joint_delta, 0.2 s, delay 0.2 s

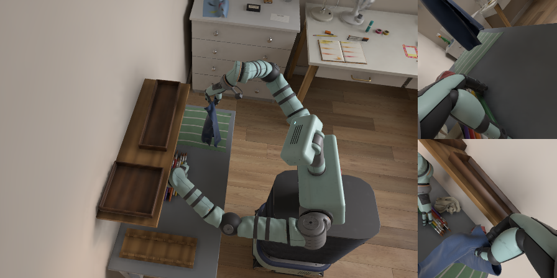R joints 126 77 -56 97 129 -119 87, 571 -220 1106, 2 3 -100, 100 6 2, 0, tips 14 28 105, 17 40 105, 4 37 105. L joints 94 20 -27 50 113 -110 -22, 661 -9 814, 0 0 -100, 11 99 0, 81, tips 13 10 103, 18 -87 105, 4 -90 106. Torso joints 86. Base. Camera 523 629 2111, 3 -55 -83, -99 -12 4

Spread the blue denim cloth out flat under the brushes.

Rt501519493i499487494m500494497 L463538479656518500661475t499481501i500512500m500516499 B500500500
